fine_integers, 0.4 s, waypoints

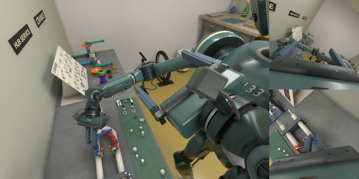R 605 -48 948, 17 54 -83, 95 -30 0, 16. L 338 70 1357, 38 -92 -7, -85 -37 38, 110. Base. Camera 403 309 1518, -1 -77 -63, -100 6 -5
60491,-4829,94811,-21802,-16065,-6756,1580,33824,6956,135734,16438,-6855,11693,11000,0,0,0

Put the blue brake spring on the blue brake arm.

59772,-5557,92266,-21805,-16059,-6762,1312,33816,6925,135743,16440,-6858,11695,11000,-9,-7,1
